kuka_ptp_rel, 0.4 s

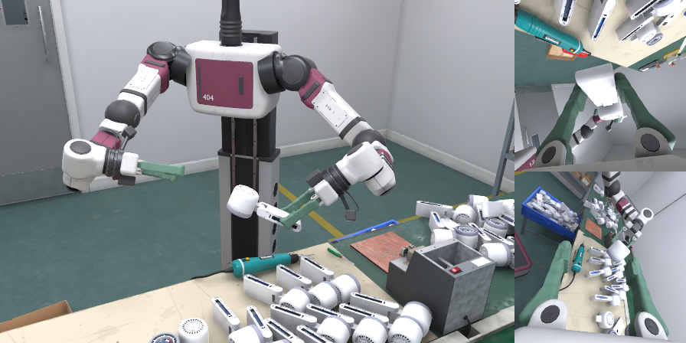R joints 67 7 13 -99 111 -139, 482 28 281, -52 81 -27, 66 58 47, 88. L joints 14 53 77 -81 81 95, 454 298 202, 30 -70 -64, 95 28 14, 45. Torso joints 761. Camera 1345 525 710, -87 -30 -40, -32 95 1

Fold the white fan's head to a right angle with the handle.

R: PTP_REL {A1 -4.47, A2 1.60, A3 -2.73, A4 13.10, A5 -2.23, A6 3.04}
L: PTP_REL {A1 19.49, A2 -9.08, A3 -7.02, A4 -14.14, A5 12.29, A6 1.74}
L: GRIP(35.5)
